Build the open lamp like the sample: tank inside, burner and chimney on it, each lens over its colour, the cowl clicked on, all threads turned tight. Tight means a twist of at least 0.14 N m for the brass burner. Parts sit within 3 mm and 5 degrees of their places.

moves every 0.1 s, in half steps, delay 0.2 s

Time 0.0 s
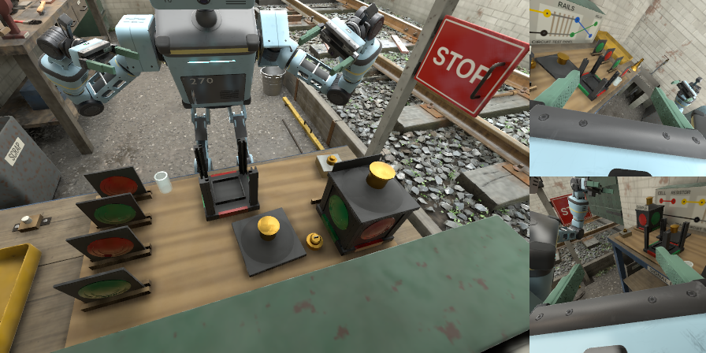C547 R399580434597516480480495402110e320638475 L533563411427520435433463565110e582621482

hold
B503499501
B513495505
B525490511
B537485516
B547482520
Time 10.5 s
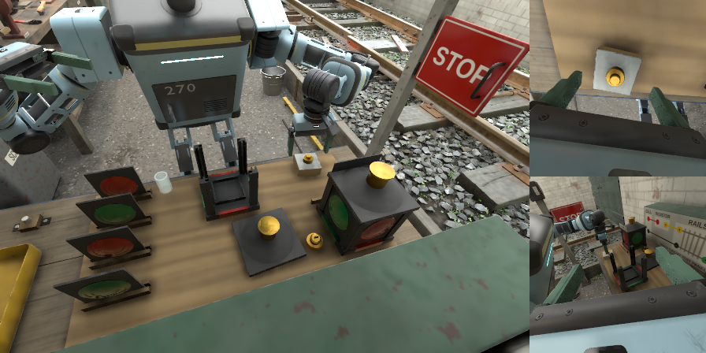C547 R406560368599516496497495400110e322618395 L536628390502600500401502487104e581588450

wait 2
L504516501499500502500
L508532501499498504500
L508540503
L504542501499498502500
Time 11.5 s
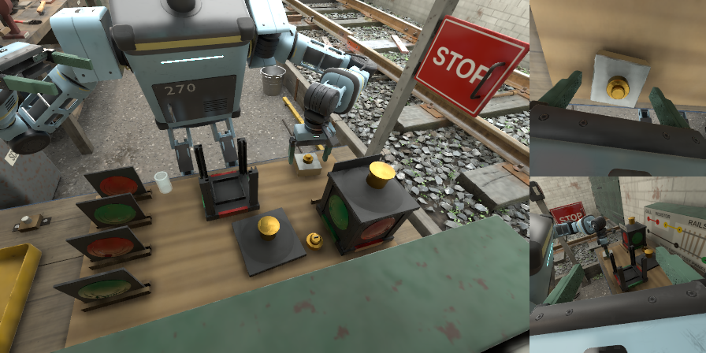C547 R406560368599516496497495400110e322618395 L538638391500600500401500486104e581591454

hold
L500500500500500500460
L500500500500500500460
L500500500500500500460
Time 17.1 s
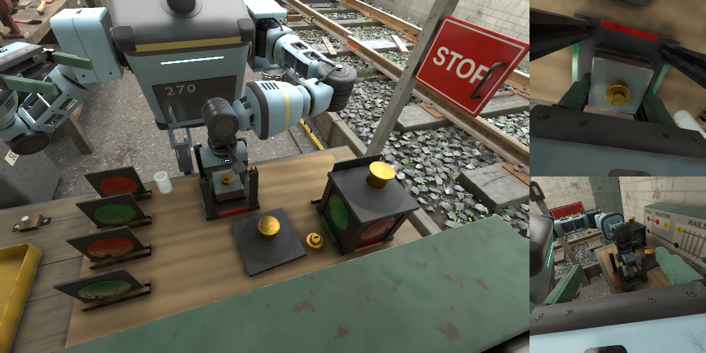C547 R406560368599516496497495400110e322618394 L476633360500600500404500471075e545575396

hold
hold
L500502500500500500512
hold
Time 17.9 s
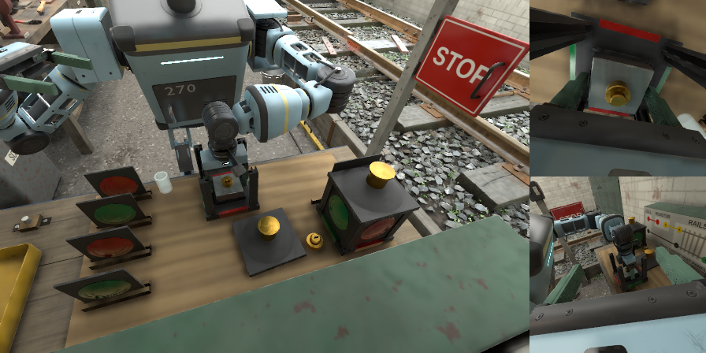C547 R406560368599516496497495400110e322618394 L476636360501600499404500471087e545577396

L500480500
L500458500
L500438500500504500500e499460497
L499426502500508500500
L502412501500518500500
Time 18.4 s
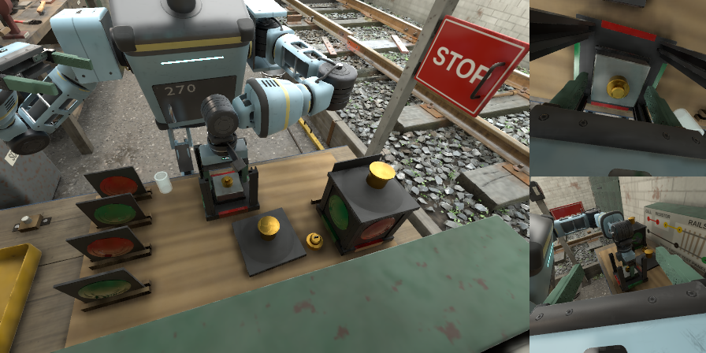C547 R406560368599516496497495400110e322618394 L476630360500600499404500471087e545574396

L505406498500530500497
L514412490500536500500
L526428481500536500500
L541448472500536500500
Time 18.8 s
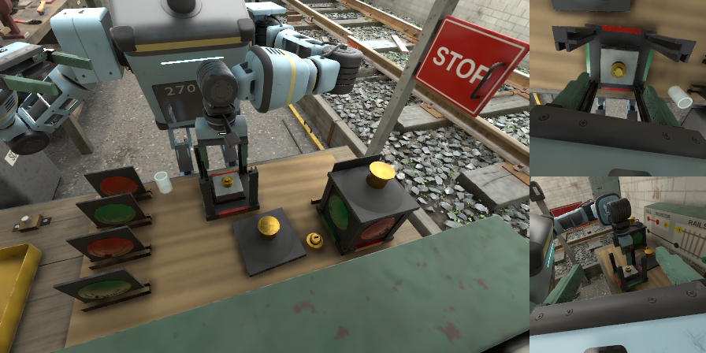C547 R406560368599516496497495400110e322618394 L477613360500600499401500484084e545564396

L556466462500538500497
L564484455500538500500
L571494448500538500497
L573500447500538500500
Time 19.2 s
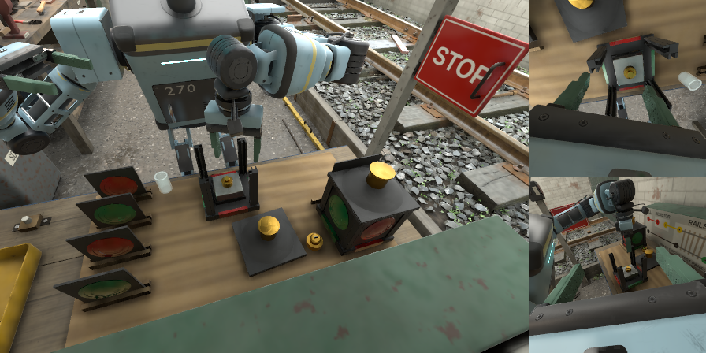C547 R406560368599516496497495400110e322618394 L487600353500600499401500516081e547559398

L576502446500538500497
L575502448498536499500
L575500448498538499497
L573500447500538500500
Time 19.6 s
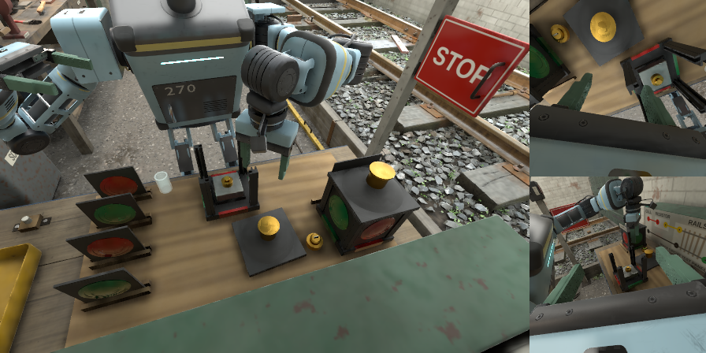C547 R406560368599516496497495400110e322618394 L503600341500600500409500542075e551560400

L573502447500538500500
L571508448498538499500
L566514451498538499497
L554530460498538499500
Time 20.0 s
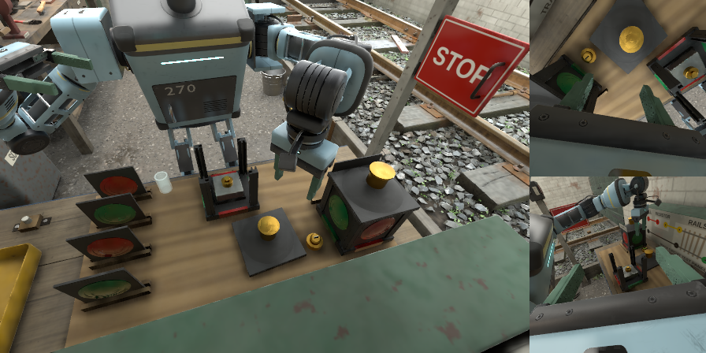C547 R406560368599516496497495400110e322618394 L520600330499600500425499566072e550561400

L543546466498540499500
L529570478498538499500
L517588489498536499500
L508594494500534500500
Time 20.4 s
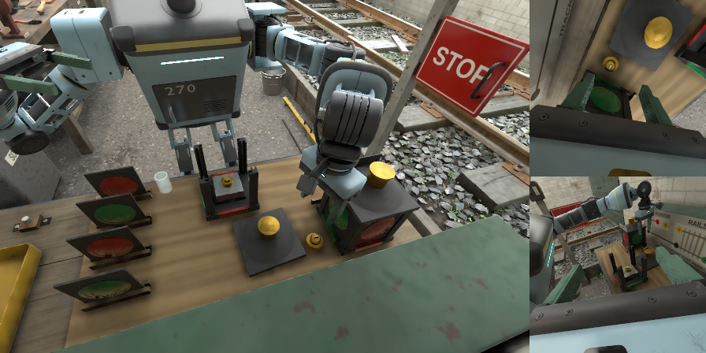C547 R406560368599516496497495400110e322618394 L531608322500600500447500585069e546563397

L501590498500530500500
L498572499498520499500
L500552500498512499500
L500526500
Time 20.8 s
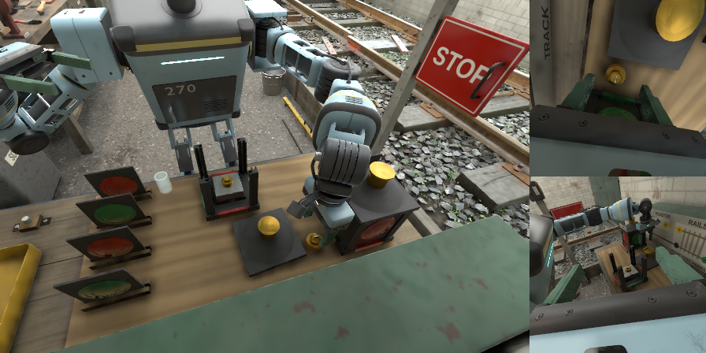C547 R406560368599516496497495400110e322618394 L532628321500600501468500595069e546572397

hold
L500500500
hold
Le500492500
L498500499e499480497
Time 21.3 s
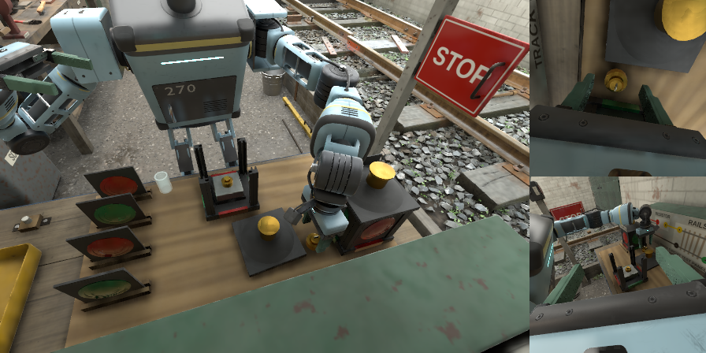C547 R406560368599516496497495400110e322618394 L532633321500600500471500596069e547576397

Le499472497
Le498472495
Le497466497
Le495468496
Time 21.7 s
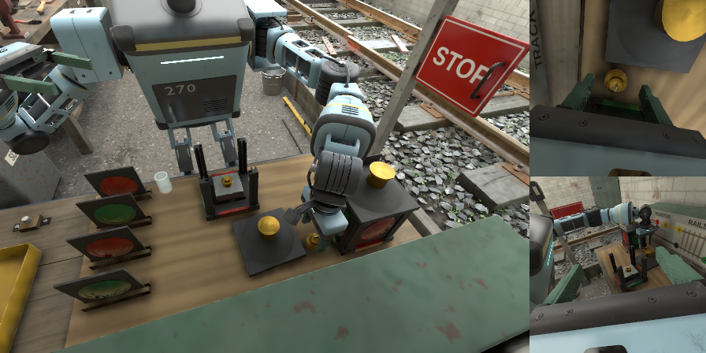C547 R406560368599516496497495400110e322618394 L532633321500600500471500596069e546573397

L498500499e492468497
Le491468497
Le489472494
Le489472496
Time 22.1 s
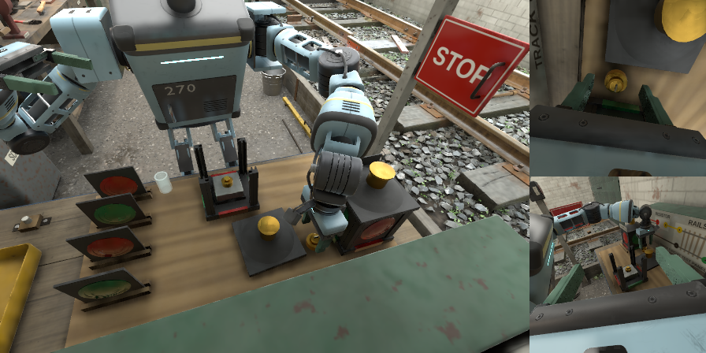C547 R406560368599516496497495400110e322618394 L532633321500600500471500596069e545566396

Le487472495
L499500502502500501500e485476495
Le488482498
hold
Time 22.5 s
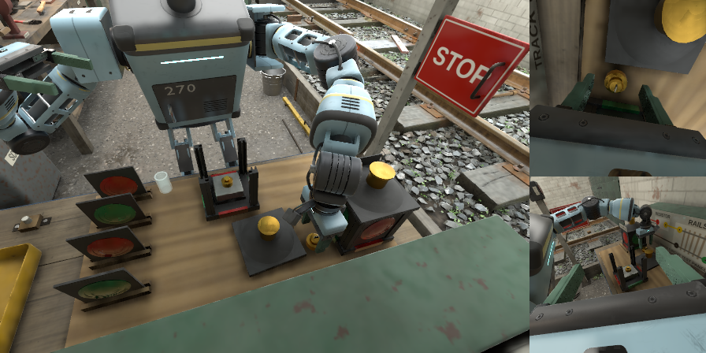C547 R406560368599516496497495400110e322618394 L532633321500600500471500596069e543560395

hold
hold
L500502500
L504514499
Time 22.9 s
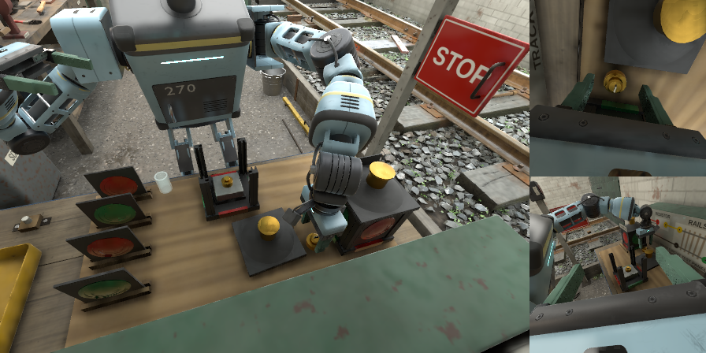C547 R406560368599516496497495400110e322618394 L532633321500600500471500596069e541557395

L508526501
L512534502
L514536503
L512532502
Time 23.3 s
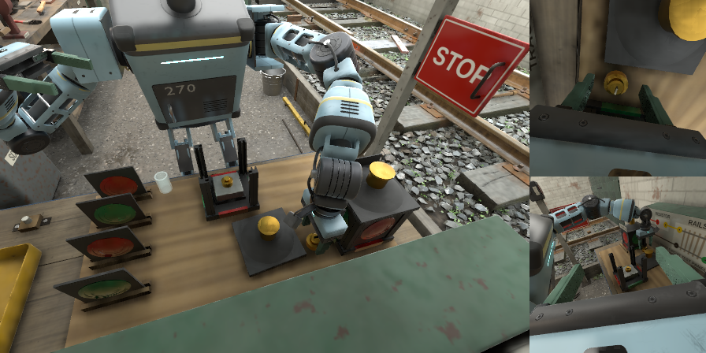C547 R406560368599516496497495400110e322618394 L533636321500600500471500596069e541559395

L510526501497502501500
L506514502
L502504501500500500500
hold
